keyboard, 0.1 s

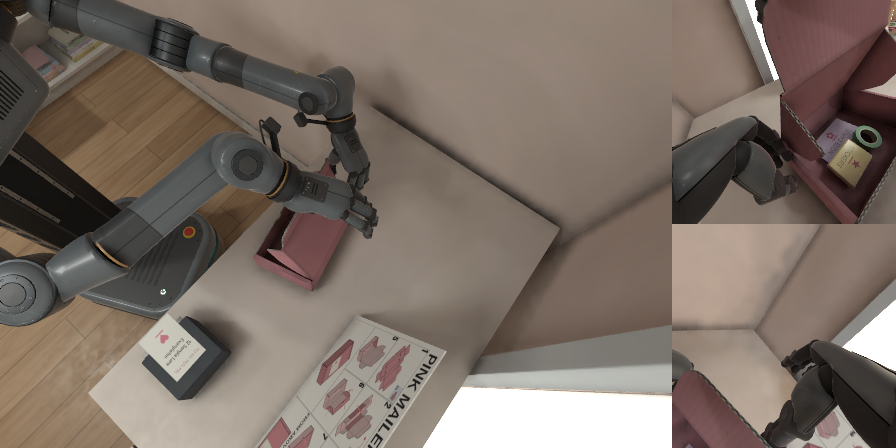R 16 635 285, 22 98 0, 95 -21 -22, 95, tips 16 -9 122, 29 101 125, 6 104 125, -18 103 121. L 14 795 431, -26 95 -17, -70 -7 71, 20, tips 17 -28 124, 25 -64 124, 6 -65 125, -14 -66 121. Base. Camera 878, 1 92 38, 100 -1 0

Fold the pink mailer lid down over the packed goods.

R> a8 f1 w4 l1 L> z4
